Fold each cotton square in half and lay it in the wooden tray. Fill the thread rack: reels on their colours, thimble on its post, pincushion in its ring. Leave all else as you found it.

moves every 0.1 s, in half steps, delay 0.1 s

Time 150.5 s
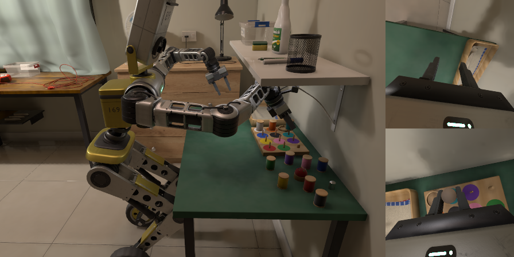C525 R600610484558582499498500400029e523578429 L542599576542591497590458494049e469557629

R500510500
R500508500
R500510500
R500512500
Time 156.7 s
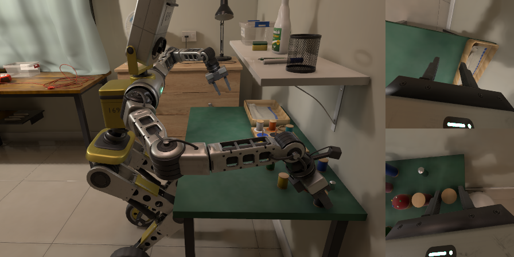C525 R588621386557582507512500401041e485581381 L542599576542591497590458494049e469557629

hold
R500500500
hold
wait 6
R500494500
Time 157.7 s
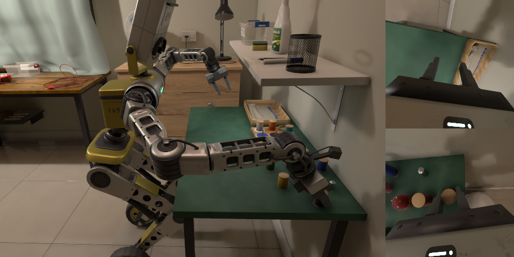C525 R588621386557582507513500401029e485581381 L542599576542591497590458494049e469557629

R500486500e502486498
R500472500e502482498
R500462502502500500500e504490501
R496460510e502494500
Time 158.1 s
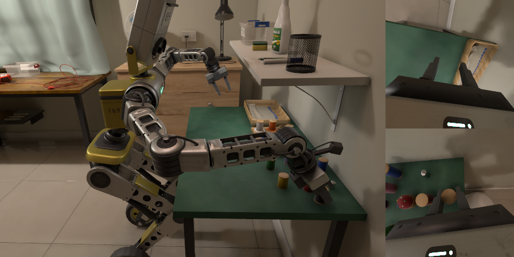C525 R588615386557582507512500401029e485578381 L542599576542591497590458494049e469558629

R495462519500502500500e500492500
R492468537500504500500e500486498
R491478555500504502500e500492500
R492488567
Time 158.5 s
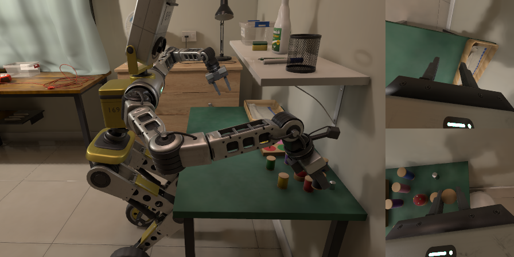C525 R586608395557582506510500400029e485576380 L542599576542591497590458494049e469558629

R495494574500502500500
R496498576500504500500
R496500576
R496498576500502500500
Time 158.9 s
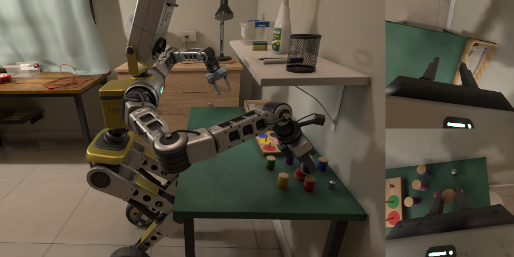C525 R585607412557582504508500400029e488577382 L542599576542591497590458494049e469558629

R497498574500502500500
R498500577502502500500
R498500577502504500500e531496521
R497500574
